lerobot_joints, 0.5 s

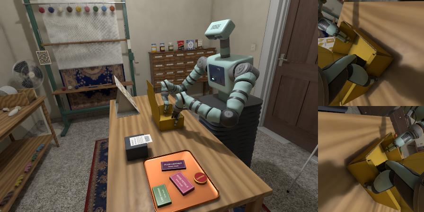R joints 33 29 -21 110 85 -106 -17, 472 -134 38, 26 -17 -95, 4 99 -17, 13, tips 13 30 103, 17 55 105, 3 55 104. L joints 48 39 -44 108 81 -94 -4, 473 104 34, 25 30 -92, -7 95 29, 6, tips 12 -32 104, 17 -50 104, 4 -51 106. Torso joints 213. Base. Camera 788 999 576, -22 -90 -39, -96 26 -6
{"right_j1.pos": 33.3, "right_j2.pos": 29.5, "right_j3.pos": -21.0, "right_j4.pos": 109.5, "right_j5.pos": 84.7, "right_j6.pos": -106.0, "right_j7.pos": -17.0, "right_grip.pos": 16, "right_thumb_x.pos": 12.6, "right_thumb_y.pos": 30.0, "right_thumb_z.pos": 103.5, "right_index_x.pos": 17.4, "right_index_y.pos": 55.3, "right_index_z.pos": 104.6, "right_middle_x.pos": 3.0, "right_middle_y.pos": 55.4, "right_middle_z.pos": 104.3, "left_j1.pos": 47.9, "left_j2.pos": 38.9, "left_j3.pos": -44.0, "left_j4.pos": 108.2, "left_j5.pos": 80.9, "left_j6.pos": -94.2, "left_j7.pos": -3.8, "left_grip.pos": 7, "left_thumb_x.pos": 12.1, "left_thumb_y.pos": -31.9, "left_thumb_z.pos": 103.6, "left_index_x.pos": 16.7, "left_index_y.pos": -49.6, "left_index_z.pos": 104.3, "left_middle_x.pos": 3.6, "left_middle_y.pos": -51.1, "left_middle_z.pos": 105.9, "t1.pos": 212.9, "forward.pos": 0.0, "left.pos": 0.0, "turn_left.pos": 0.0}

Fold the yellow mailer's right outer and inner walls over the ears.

{"right_j1.pos": 28.6, "right_j2.pos": 28.9, "right_j3.pos": -13.4, "right_j4.pos": 106.6, "right_j5.pos": 94.3, "right_j6.pos": -98.3, "right_j7.pos": -31.5, "right_grip.pos": 0, "right_thumb_x.pos": 16.7, "right_thumb_y.pos": 56.8, "right_thumb_z.pos": 89.2, "right_index_x.pos": 17.0, "right_index_y.pos": 37.3, "right_index_z.pos": 97.1, "right_middle_x.pos": 3.5, "right_middle_y.pos": 45.7, "right_middle_z.pos": 100.5, "left_j1.pos": 48.1, "left_j2.pos": 38.8, "left_j3.pos": -44.4, "left_j4.pos": 108.2, "left_j5.pos": 80.5, "left_j6.pos": -94.7, "left_j7.pos": -3.2, "left_grip.pos": 0, "left_thumb_x.pos": 12.7, "left_thumb_y.pos": -46.0, "left_thumb_z.pos": 98.3, "left_index_x.pos": 16.6, "left_index_y.pos": -34.6, "left_index_z.pos": 98.1, "left_middle_x.pos": 3.8, "left_middle_y.pos": -48.1, "left_middle_z.pos": 105.0, "t1.pos": 212.9, "forward.pos": 0.1, "left.pos": -0.1, "turn_left.pos": 0.0}
